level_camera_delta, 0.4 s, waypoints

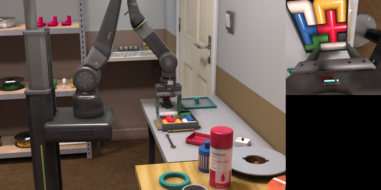R 103 607 1801, -1 100 -1, -99 -1 -13, 85. Base. Camera 654, 0 28 96, 100 2 0

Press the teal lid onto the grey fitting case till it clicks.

R500500500500499499515 B500500500
